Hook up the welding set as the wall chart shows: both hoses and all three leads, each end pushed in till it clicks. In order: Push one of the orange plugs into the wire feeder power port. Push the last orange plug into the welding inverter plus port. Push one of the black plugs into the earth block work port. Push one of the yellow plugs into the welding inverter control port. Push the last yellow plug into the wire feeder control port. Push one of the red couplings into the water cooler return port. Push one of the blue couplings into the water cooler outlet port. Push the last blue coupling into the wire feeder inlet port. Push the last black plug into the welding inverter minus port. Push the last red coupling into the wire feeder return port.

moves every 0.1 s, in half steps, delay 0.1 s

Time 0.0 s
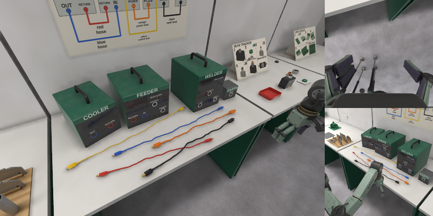C540 R638642364500600500596500527120e690613296

hold
B504499502
B514497508
B528494517
B541491525
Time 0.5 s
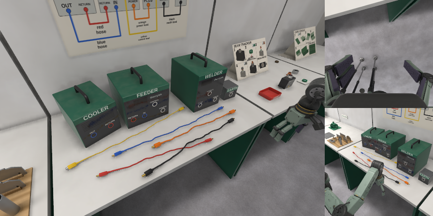C540 R636642367500600500596500529120e689613299

B552489531
B559488535
B561487537
B559488537
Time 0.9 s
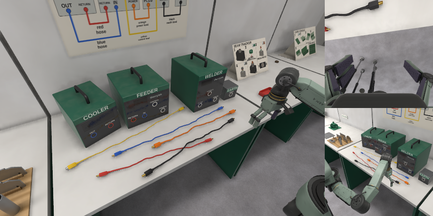C540 R619642390500600500593500537120e679613325

B556489534
B548490529
B538492523
B523495515
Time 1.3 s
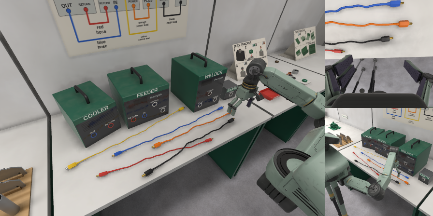C540 R599642412500600500589500546120e664613354

B509498506
hold
hold
hold
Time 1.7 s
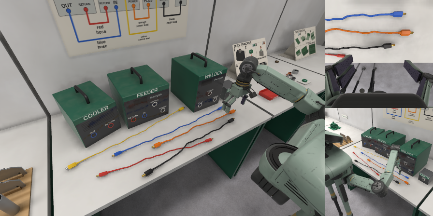C540 R596642415500600500588500548120e660613361

hold
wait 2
R497500499
R488500499500502504500
R469500495498504510500e495496504
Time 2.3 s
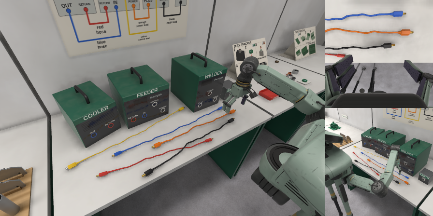C540 R595642415500600500588500548120e660613361

R446498490495506518500e494492505
R422494484492510526500e491490509
R403490478489516532500e491490509
R386482470483520539500e486490513
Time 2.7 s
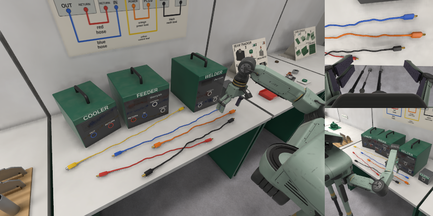C540 R584642413488599497589512543120e659612363

R367470459475524545500e485488514
R357456451466528550500e483486515
R346440443456534552500e478488519
R347422440445540551500e478488519
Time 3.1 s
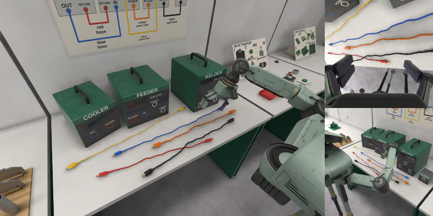C540 R557636406457589486587545522120e655608366

R349402439433544550500e476484518
R354386446421546549500e474484519
R366378458411546545500e474488519
R375370476399548540500e472488520
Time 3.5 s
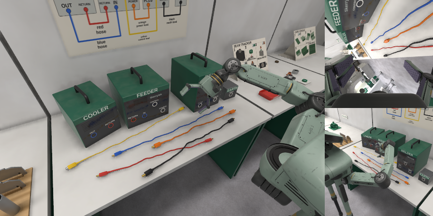C540 R526617394425559471566570471120e649604370

R392376496394548533500e471486518
R405384515390546529500e471488518
R418400533385544524500e471490518
R432422548387540519500e472488516
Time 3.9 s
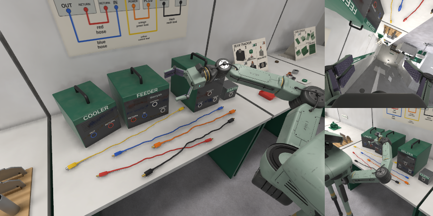C540 R502591392405515473531535411120e642599374

R440444560387540514500
R452470563394536511500
R460490564398536509500
R470510561408534507500
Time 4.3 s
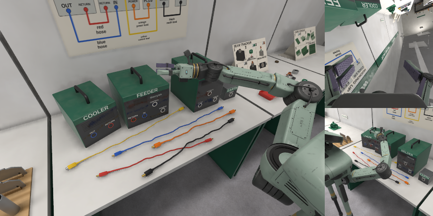C540 R488578405400492502502452412120e635595378

R478524555418530504500
R483530544428526503500
R488532535440524500500
R492530524453520500500
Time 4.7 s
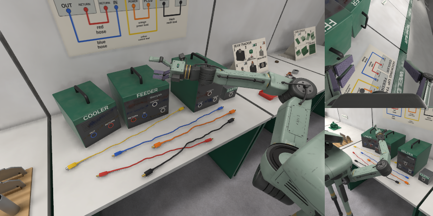C540 R484582414403496523491415449120e631593379

R495524518466514499500e491498504
R499518512478510500500e495500503
R501508506e497496499
Re500498500
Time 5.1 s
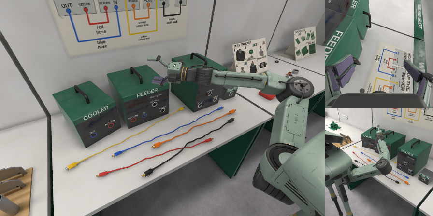C540 R483587418406504534487404475120e629592380

hold
hold
R499502503497502499460
R494512514480510501460e487508511
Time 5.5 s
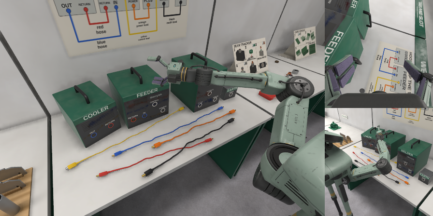C540 R483588419406504534487404475120e629592380

R486528527462520500460e473526526
R483552530445526497460e463542538
R484572521437528493460e453548540
R486596502430530485460e448538536
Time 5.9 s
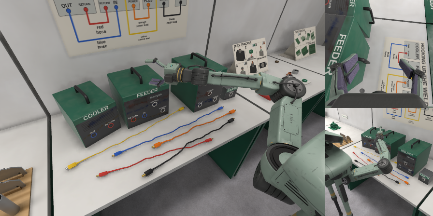C540 R481593423411514543485401501098e624596384

R487618482427528477460e445512524
R494638454425526469460e446488513
R503652428425522460465e445486511
R516652404428516452500e443494512
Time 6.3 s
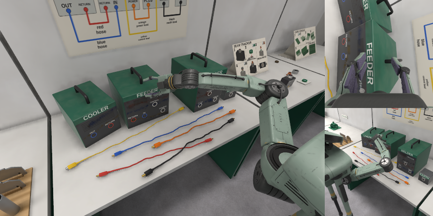C540 R479622418428556541475424560057e611600390

R528670378426508442500e439508516
R496504506498500501500
R486480518502500504515
R498476505501500502500
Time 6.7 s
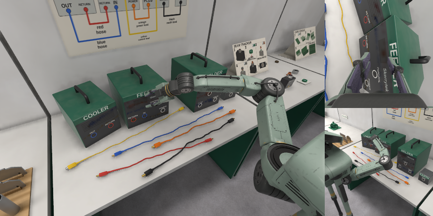C540 R479626414432563538474431567039e610600390

hold
hold
hold
hold
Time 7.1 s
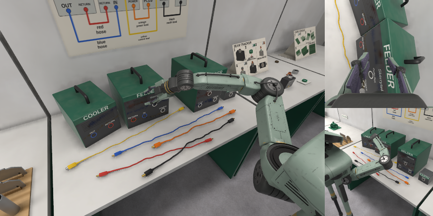C540 R478624415432562538475431567056e610599390

hold
R505498491496500495464e495508504
R509504478489500490500e487516511
R513514463482500482500e484508508
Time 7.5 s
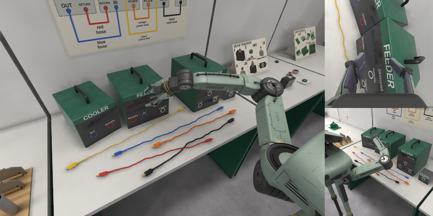C540 R479623414432563538474432568069e609600391

R516526455481498478500e481494502
R519538447477498475500e480490501
R523550442474500473500e479494501
R524562440470500470500e473500504
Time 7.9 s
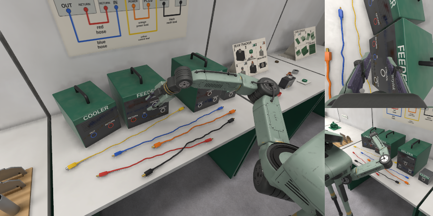C540 R483630404444579525463449578036e605600392

R523568438470498470500e472506507
R523574438470498470500e471514509
R524580440473498471500e469520510
R522578445474500473500e469524510
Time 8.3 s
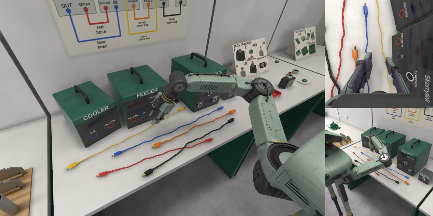C540 R487643392460591509455472585036e601601393

R520574450477500475500e474526510
R516562459482498480500e477524509
R511550468484498485500e481520507
R507528481491500491500e488512503
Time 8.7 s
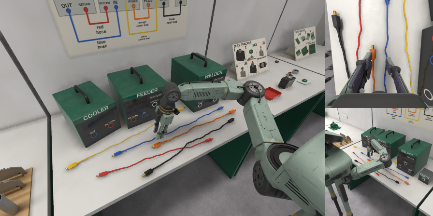C540 R491658381477597493452495587036e595606395

hold
hold
hold
hold
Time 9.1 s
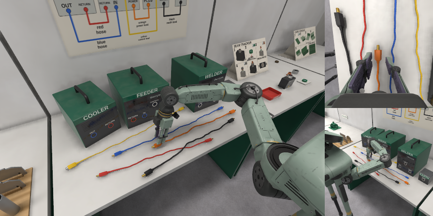C540 R492661379480597489452500588036e594608395

hold
R499502503
R499504503
hold
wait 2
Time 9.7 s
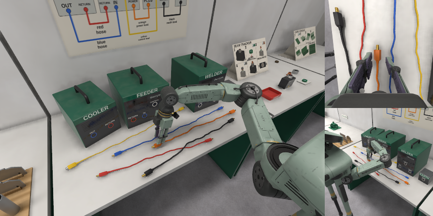C540 R492662379480597489452500588036e594608395

R500510496
R503522492498500501500
R501532493
R501534497
R501530497
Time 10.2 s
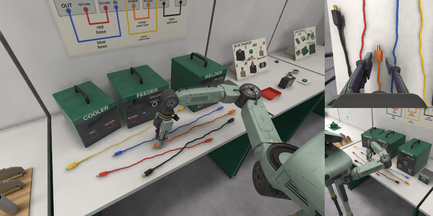C540 R492666378480597489452500588036e594610396

R502522499e501504502
R500514500
R500508500
hold
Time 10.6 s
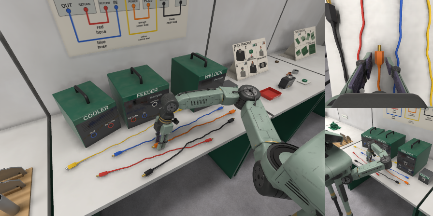C540 R492671378480597488452501588036e594612396

hold
R500500500500500500464
hold
hold
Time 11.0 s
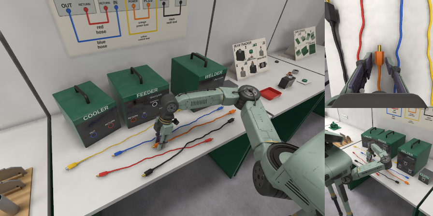C540 R492671378480597488452501588032e594612396

hold
hold
hold
hold
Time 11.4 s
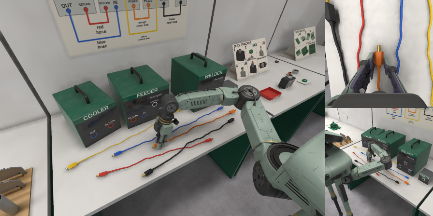C540 R492671378480597488452501588023e594612396

hold
R500478500
R502456504500502500500
R505440515500516500500e511462490
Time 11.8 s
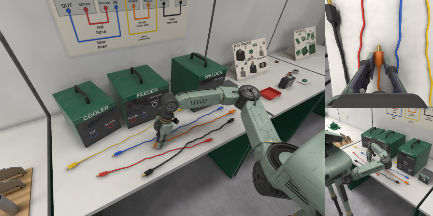C540 R492669378480597488452500588023e594612396

R511436528500532500500
R516444539500544500500
R520458546500550500500
R519470549500554500500e526464485
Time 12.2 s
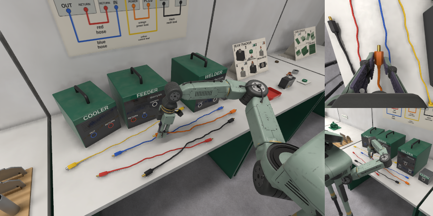C540 R495656385477597494475500597023e598604394

R519476549502554499500e520480490
R520482546502554499500e517500498
R521490548500554500500
R520498546500554500500
